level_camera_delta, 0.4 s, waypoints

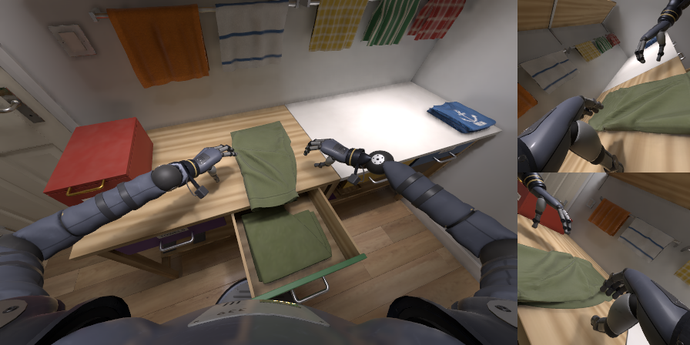R 210 502 460, -39 85 35, -63 -53 57, 46, tips 15 16 124, 21 77 125, 4 77 125, -12 78 122, -28 80 109. L -124 495 415, 29 87 39, -52 49 -70, 96, tips 15 12 123, 21 -106 124, 4 -106 126, -12 -107 122, -27 -101 104. Base. Head 0 52. Camera 729, 0 79 62, 100 0 0

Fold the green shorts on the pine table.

R498503482502499503501t500500500i500500500m500500500r500500500l500500500 L509504478503497498500t500496501i500505501m500503500r500505500l499500500 B500500500
